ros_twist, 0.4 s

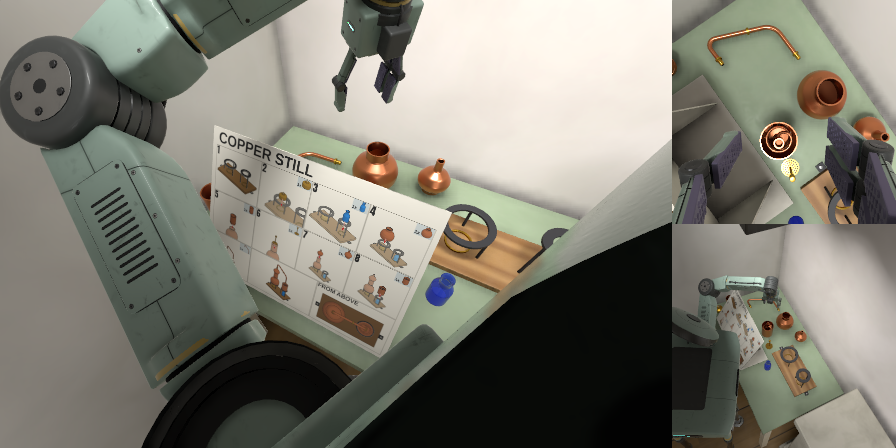R 559 -344 313, 26 -7 -96, -15 -99 3, 72. Base. Camera 216 -43 566, 48 -35 -81, -58 -81 0

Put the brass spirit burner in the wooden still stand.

twist: {linear: {x: 0.197, y: -0.027, z: 0.017}, angular: {x: 0.03, y: -0.16, z: -0.45}}
gripper: {position: 0.044}
cmd_vel: {linear: {x: 0.000, y: 0.000}, angular: {z: 0.000}}
